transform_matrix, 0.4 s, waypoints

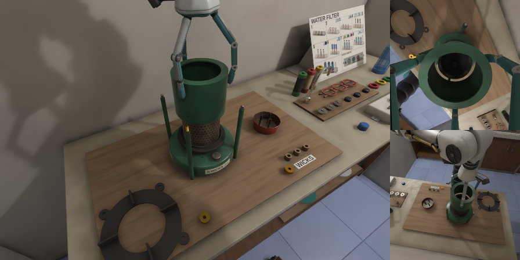R 559 67 1086, 1 0 -100, 48 -88 0, 131, tips 0 -71 199, 62 36 199, -63 37 200. Camera 182 271 1322, 65 -32 -69, -48 -88 -5
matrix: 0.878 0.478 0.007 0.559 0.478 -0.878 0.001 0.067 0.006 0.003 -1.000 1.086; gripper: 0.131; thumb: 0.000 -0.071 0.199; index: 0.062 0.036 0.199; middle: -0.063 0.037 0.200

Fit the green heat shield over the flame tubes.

matrix: 0.878 0.479 0.007 0.558 0.479 -0.878 0.001 0.067 0.006 0.003 -1.000 1.023; gripper: 0.116; thumb: 0.000 -0.055 0.200; index: 0.039 0.023 0.200; middle: -0.041 0.024 0.201
